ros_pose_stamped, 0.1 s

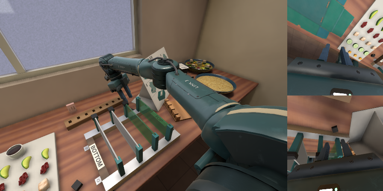R 557 -288 102, -37 -23 -90, 49 -87 2, 38. L 342 417 217, 0 0 -100, 30 -95 0, 35. Base. Camera 99 -52 492, 65 -48 -59, -60 -80 0
right_pose: {position: {x: 0.5571, y: -0.2879, z: 0.1022}, orientation: {x: 0.945, y: 0.243, z: -0.210, w: 0.066}}
right_gripper: {position: 0.0376}
left_pose: {position: {x: 0.3421, y: 0.4174, z: 0.2175}, orientation: {x: -0.988, y: -0.152, z: 0.000, w: 0.002}}
left_gripper: {position: 0.0346}
base: {forward: 0.0000, left: 0.0000, turn_left: 0.000}

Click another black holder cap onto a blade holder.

right_pose: {position: {x: 0.5570, y: -0.2982, z: 0.0766}, orientation: {x: 0.932, y: 0.270, z: -0.231, w: 0.069}}
left_pose: {position: {x: 0.3421, y: 0.4174, z: 0.2173}, orientation: {x: -0.988, y: -0.152, z: 0.000, w: 0.002}}
base: {forward: 0.0001, left: 0.0002, turn_left: 0.000}
